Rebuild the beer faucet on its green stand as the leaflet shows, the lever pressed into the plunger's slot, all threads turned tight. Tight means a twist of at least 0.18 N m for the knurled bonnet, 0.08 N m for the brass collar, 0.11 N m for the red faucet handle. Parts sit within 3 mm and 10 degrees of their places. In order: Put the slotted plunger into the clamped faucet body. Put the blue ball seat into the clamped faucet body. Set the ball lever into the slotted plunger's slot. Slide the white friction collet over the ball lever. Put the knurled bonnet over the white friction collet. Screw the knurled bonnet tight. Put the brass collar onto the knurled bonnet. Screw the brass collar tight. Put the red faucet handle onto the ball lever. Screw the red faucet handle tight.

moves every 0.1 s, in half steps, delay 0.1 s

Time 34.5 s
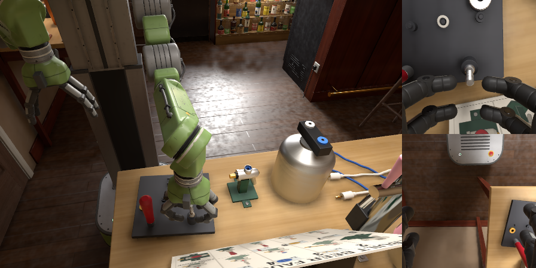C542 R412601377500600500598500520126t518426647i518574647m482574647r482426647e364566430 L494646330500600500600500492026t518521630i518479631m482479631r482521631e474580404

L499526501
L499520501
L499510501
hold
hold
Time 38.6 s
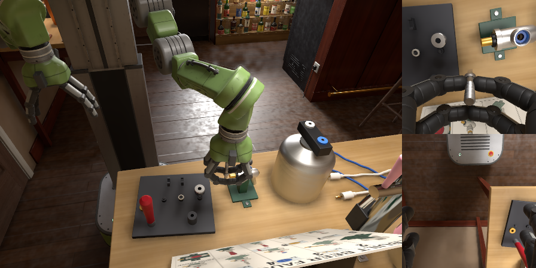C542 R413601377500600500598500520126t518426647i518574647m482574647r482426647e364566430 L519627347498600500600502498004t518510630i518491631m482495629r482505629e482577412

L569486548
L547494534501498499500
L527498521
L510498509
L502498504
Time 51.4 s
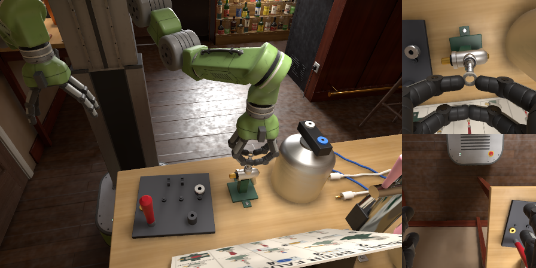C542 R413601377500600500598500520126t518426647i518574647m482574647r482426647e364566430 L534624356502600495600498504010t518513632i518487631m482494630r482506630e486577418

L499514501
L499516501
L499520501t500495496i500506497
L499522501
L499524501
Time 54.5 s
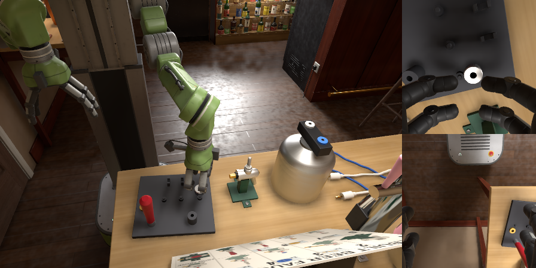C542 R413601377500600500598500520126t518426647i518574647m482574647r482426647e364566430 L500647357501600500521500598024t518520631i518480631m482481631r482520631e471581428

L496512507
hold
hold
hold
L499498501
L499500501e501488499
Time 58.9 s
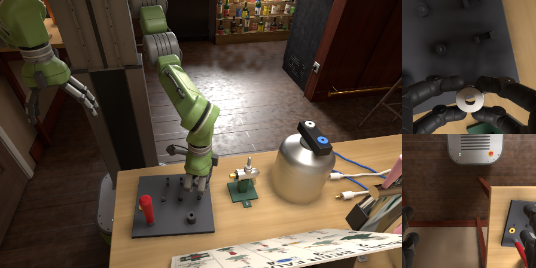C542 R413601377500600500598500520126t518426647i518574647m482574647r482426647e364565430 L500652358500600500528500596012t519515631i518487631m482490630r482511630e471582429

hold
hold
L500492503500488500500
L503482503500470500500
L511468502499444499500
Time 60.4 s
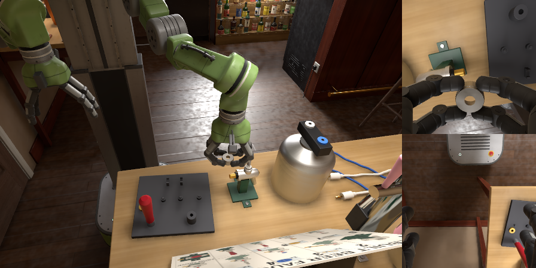C542 R413601377500600500598500520126t518426647i518574647m482574647r482426647e364565430 L521628360502600499400502497011t519514630i518487631m482490630r482511631e477568425

L550476507496418499500
L544486504499452499500
L533494502499484499500
L517498502t500497498i500507496r500498499
Li500506497m500501500
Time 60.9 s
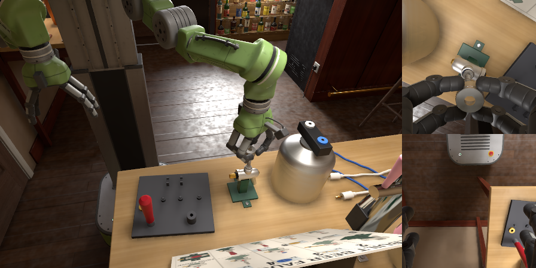C542 R413601377500600500598500520126t518426647i518574647m482574647r482426647e364565430 L534622361503600499420502441011t519514630i518487631m482490630r482511631e483562422

hold
hold
hold
L497504503501488499500
L496510502503478500500
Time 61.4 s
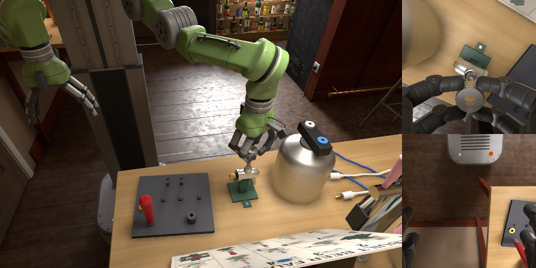C542 R413601377500600500598500520126t518426647i518574647m482574647r482426647e364565430 L534622361504600498419502441011t519515630i518487631m482490631r482511631e483563422

L497514500503480500500
L497514500501486499500
L499514501
L497516503e500512500
L499516501e500514500
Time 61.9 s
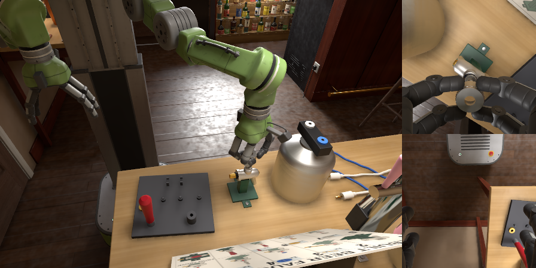C542 R413601377500600500598500520126t518426647i518574647m482574647r482426647e364565430 L534626361504600501429504430011t519515630i518487631m482490631r482511631e483563421

L499516501
L499518501
L497522503
L500524503
L499526504
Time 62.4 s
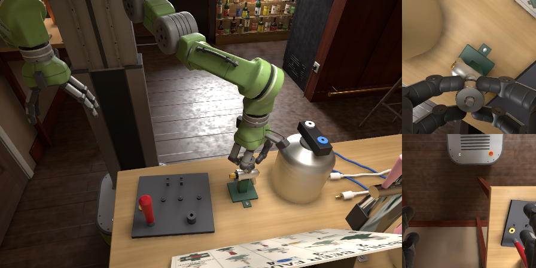C542 R413601377500600500598500520126t518426647i518574647m482574647r482426647e364565430 L534632361504600501429504430011t519515630i518487631m482490631r482511631e483566421

L499520501
L499514501
hold
hold
L499500501500522500500
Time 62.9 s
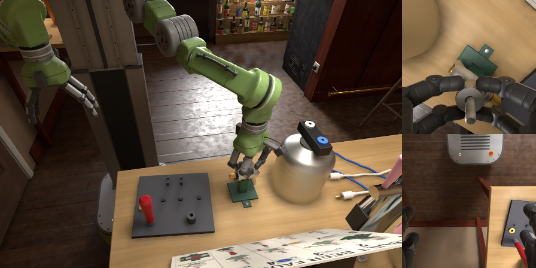C542 R413601377500600500598500520126t518426647i518574647m482574647r482426647e364565430 L534637361504600501429504430011t519514630i518487631m482490631r482511630e483568421

L499500501500550500500
L499500501500580500500
L499500501500602500500
L499500501500612500500t500498499i500506496m500502499
L499500501500614500500t500497499i500507496r500497499
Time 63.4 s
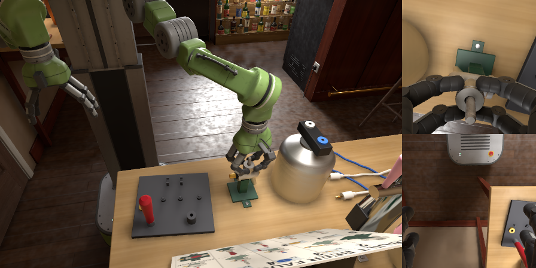C542 R413601377500600500598500520126t518426647i518574647m482574647r482426647e364565430 L534637361504600498402504479011t519514630i518487631m482490631r482511630e483570422

L499500501500614500500i500508496
L497500500500614500500m500502499
L497500500500614500500
L497500500501614501500
L497500500503614500500
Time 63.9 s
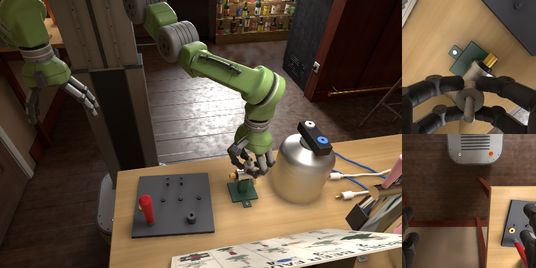C542 R413601377500600500598500520126t518426647i518574647m482574647r482426647e364565430 L534637360500600495435504576011t519514630i518487631m482490630r482511630e484573422

L497500500500614500500
L496500502500614500500
L496500502500612500500
L496500502500614500500
L496500502500614500500
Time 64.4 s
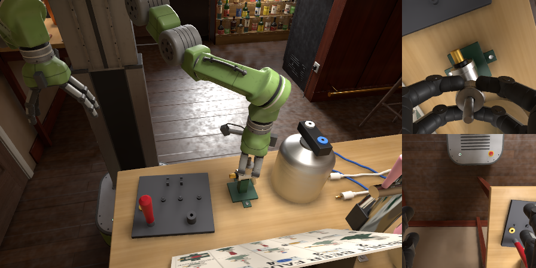C542 R413601377500600500598500520126t518426647i518574647m482574647r482426647e364565430 L534637360496600498536503593011t519514630i518487631m482490630r482511630e486574420

L495500503500614500500
L495500503500612500500
L496500504500614500500
L496500504500614500500
L496500504500614500500
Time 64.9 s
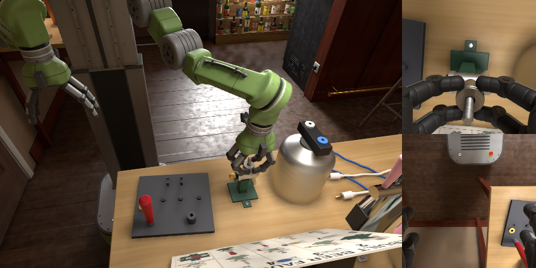C542 R413601377500600500598500520126t518426647i518574647m482574647r482426647e364565430 L534637360496600502599503512011t519514630i518487631m482491630r482511631e486577418

L496500504500614500500
L497500503500614500500
L499500504500610500500
L499500504500588500500
L497500503501564499500
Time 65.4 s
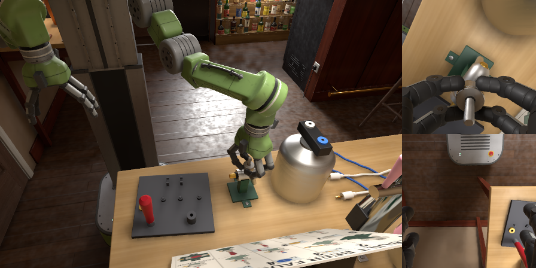C542 R413601377500600500598500520126t518426647i518574647m482574647r482426647e364565430 L534637361500600504558503419011t519514631i518487631m482491630r482511631e485580418

L497500503500534500500
hold
L497500503500502500500
hold
hold
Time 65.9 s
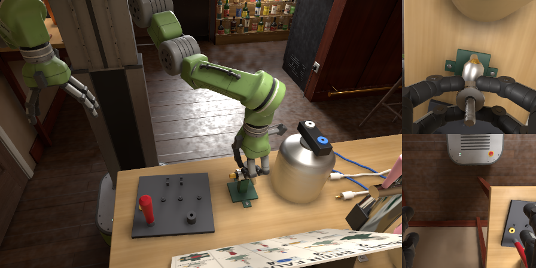C542 R413601377500600500598500520126t518426647i518574647m482574647r482426647e364565430 L534637361502600504531504405011t519514631i518487631m482491630r482511631e485581419

L499500501500498500500t500498499i500506497
Lt500499500i500502499m500501500r500499500
Lt500501500i500499500m500499500r500501500
L497500503500494500500t500502500m500498500r500502500
L499500501499474499500t500503500i500498500m500497500r500503500
L499498501499450499500t500503500i500497500m500497500r500503500
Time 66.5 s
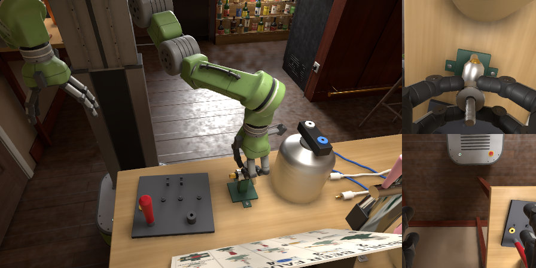C542 R413601377500600500598500520126t518426647i518574647m482574647r482426647e364565430 L533637361501600505533504406013t519516631i518487631m482490630r482512631e485581419

L500498503499422499500t500505500i500494500m500493500r500508500
L500498503497398500500m500492500
L499496501497388500500t500501500r500505500
L499496499499386499500
L499498501499384499500
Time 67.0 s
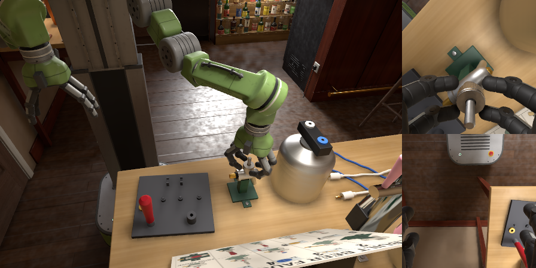C542 R413601377500600500598500520126t518426647i518574647m482574647r482426647e364565430 L534637361499600503590502455024t519521631i518481631m482482630r482520631e485578419

L499498501497384497500
L499498501498386496500
L499498501500386497500
L500496500499386499500
L499498501499386499500
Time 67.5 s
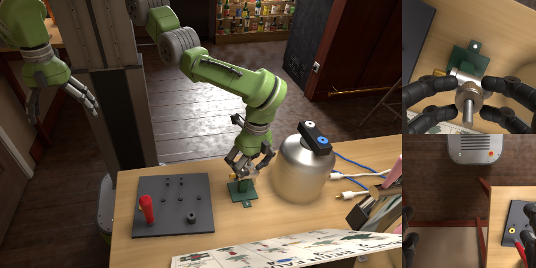C542 R413601377500600500598500520126t518426647i518574647m482574647r482426647e364565430 L534637361500600501581500559023t519520631i518480631m482480630r482520631e485575420

L499498501501386499500
L497498500500384500500
L499498501499384499500
L499498501499386499500
L499498501500386500500
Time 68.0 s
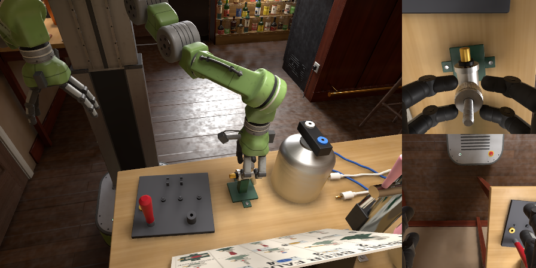C542 R413601377500600500598500520126t518426647i518574647m482574647r482426647e364565430 L534637361500600500484500599023t519520631i518480631m482480630r482520631e485571420

L497498503500384500500
L499498501500386500500
L499498501499386499500
L499498501499386499500
L499498501500386500500
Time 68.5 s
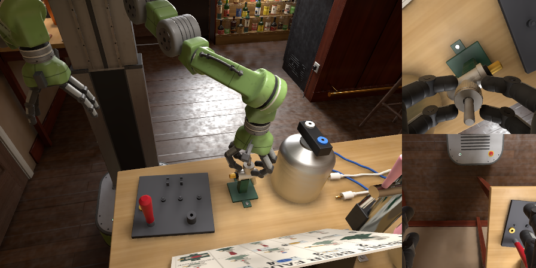C542 R413601377500600500598500520126t518426647i518574647m482574647r482426647e364565430 L534637361500600500405500532023t519520631i518480631m482480630r482520631e485567420

L499498501500384500500
L499498501499384499500
L497498503500386500500
L499498501500390500500
L499498501501410499500
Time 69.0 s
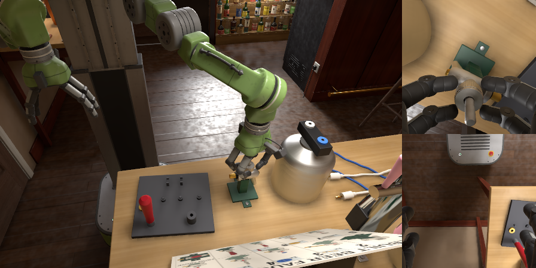C542 R413601377500600500598500520126t518426647i518574647m482574647r482426647e364565430 L534637361500600500428500431023t519520631i518480631m482480630r482520631e485562420

L499498501501434499500
L497498500499464499500
hold
L499498501
hold
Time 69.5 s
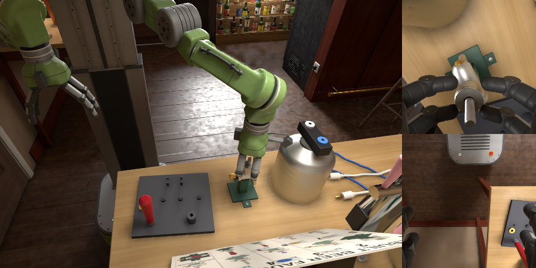C542 R413601377500600500598500520126t518426647i518574647m482574647r482426647e364565430 L534637361500600500472500404023t519520631i518480631m482480630r482520631e485560419

Lt500496500i500503500m500502500r500497500
Lt500494500i500505500m500505500r500495500
Li500505500r500495500
Lt499497500i500505500m500505500r500495500
Lt499498500i500505500m500505500r500495500
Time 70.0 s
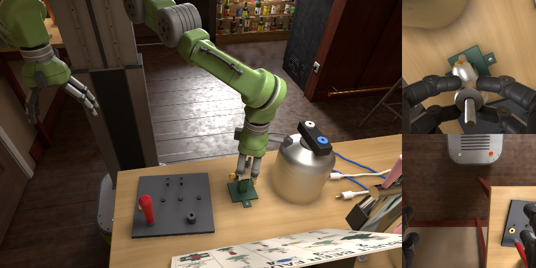C542 R413601377500600500598500520126t518426647i518574647m482574647r482426647e364565430 L534637361500600500471500404014t519514631i518485631m482484630r482516631e485560419

Lt500498500i500505500m500505500r500495500
L499498501500502500500t500502500i500500499m500505501r500495500
Lt500501499i500502499m500501500r500499499
L499498501500504500500t500498498i500505497m500503497r500496497
L499498501500522500500t500495497i500509495m500506495r500493495
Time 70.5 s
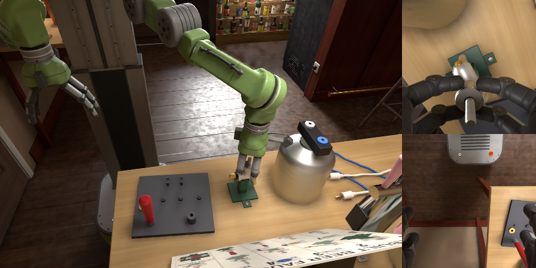C542 R413601377500600500598500520126t518426647i518574647m482574647r482426647e364565430 L534637361500600500470500405012t518515630i518487631m482489631r482512631e485560419

L497498500500548500500r500493496
L497498500500578500500t500495498i500509496m500506497
L497498500500600500500m500507496r500492496
L499498501500612500500t500495498i500510495m500508496
L499498501500614500500t500494497i500512494m500509495r500491495
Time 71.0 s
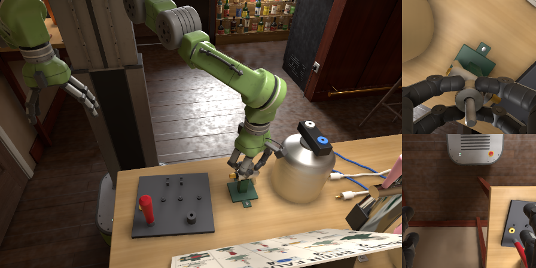C542 R413601377500600500598500520126t518426647i518574647m482574647r482426647e364565430 L534637361500600500418501443010t518513630i518488631m482489630r482511630e485562419

L496498502501614501500r500490495
L496498502501614501500i500512493
L496498502500614500500
L496498502500614500500
Re500498500 L496498502500614500500e500520500
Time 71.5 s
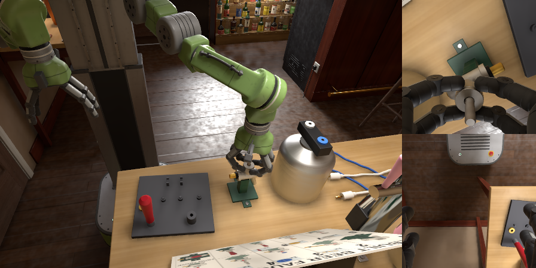C542 R413601377500600500598500520126t518426647i518574647m482574647r482426647e364565430 L534637361500600500411500546009t518513630i518487631m482489630r482511630e485565420

L496498502501612501500
L496498502501612501500
L496498502500614500500
L495498503500614500500
L495498503500614500500
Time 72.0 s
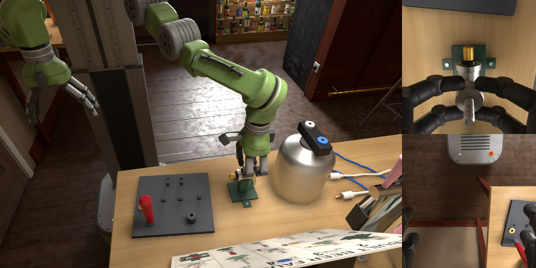C542 R413601377500600500598500520126t518426647i518574647m482574647r482426647e364565430 L534637360500600500498500600009t518513630i518488631m482489630r482511630e485570420

L496498504500614500500
L496498504500614500500
L496498504501614499500
L496498504501614499500
L497498503500614500500
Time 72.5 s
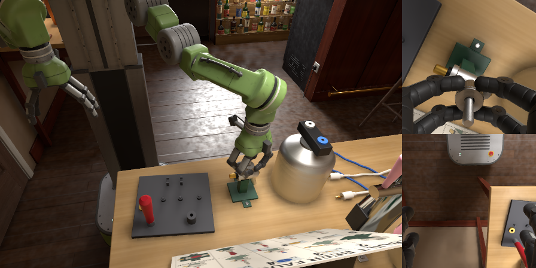C542 R413601377500600500598500520126t518426647i518574647m482574647r482426647e364565430 L534637360500600500587500549009t519513630i518488631m482489630r482511630e485573420

L497498503500614500500
L497498503500612500500
L497498503501608499500
L497498503500590500500
L497498503500564500500
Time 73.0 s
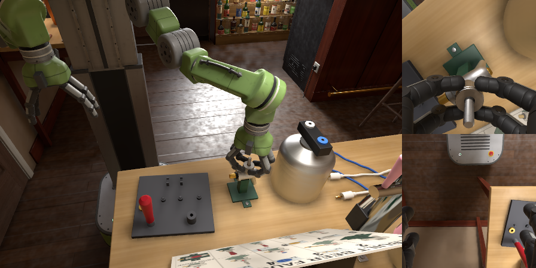C542 R413601377500600500598500520126t518426647i518574647m482574647r482426647e364565430 L534638360500600500586500450009t519513630i518488631m482489630r482511630e485576420

L497498503500534500500
L497498503500512500500
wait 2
Lt500495497i500510494m500507496r500493496
Lt500498499i500503498m500502499r500497499
Lt500501500i500499500m500499500r500501500
L497498503500496500500t500502500m500498500
L499498501500476500500t500503500i500497500m500497500r500502500
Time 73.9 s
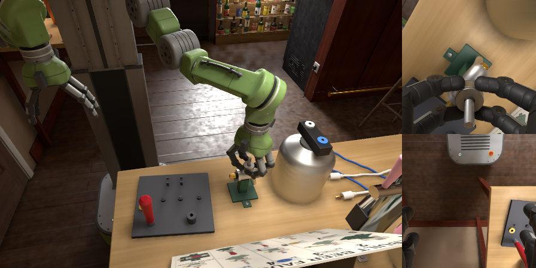C542 R413601377500600500598500520126t518426647i518574647m482574647r482426647e364565430 L534638361500600500573500432010t519513630i518488631m482489630r482511631e485577420

L499498501500450500500t500503500i500497500m500497500r500503500
L500498503501422499500t500505500i500493500m500493500r500508500
L500498503500398500500r500509500
L499498501499388499500m500495500r500508500
Re500498500 L499498501499388499500r500503500e500496500
